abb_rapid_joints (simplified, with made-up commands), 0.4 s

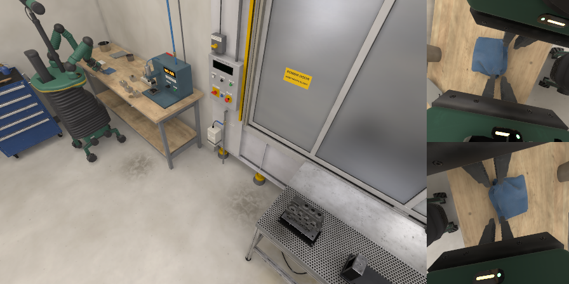R joints 13 51 52 135 -121 50 42, 439 -10 143, 51 6 -86, 86 1 51, 16. L joints -28 29 -10 143 1 -23 -71, 442 89 158, 51 -10 -86, -86 -1 -51, 16. Torso joints 728. Base. Camera -597 -2627 1442, 53 44 -72, 63 -77 -1
T_ROB_R: MoveAbsJ [12.8,50.9,52.2,134.8,-120.9,50.4,41.6], v10, fine, tool0;
T_ROB_R: g_MoveTo 15.5;
T_ROB_L: MoveAbsJ [-28.1,28.9,-10.1,143.1,0.5,-22.6,-70.6], v10, fine, tool0;
T_ROB_L: g_MoveTo 15.9;
Set_torso [728.1];
Set_base [0.0,0.0,0.0];

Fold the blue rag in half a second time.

T_ROB_R: MoveAbsJ [20.4,50.0,59.6,115.3,-71.1,45.7,-10.5], v200, fine, tool0;
T_ROB_L: MoveAbsJ [-2.5,28.0,12.2,121.6,-7.8,19.1,-69.8], v300, fine, tool0;
Set_base [-0.1,0.0,0.0];
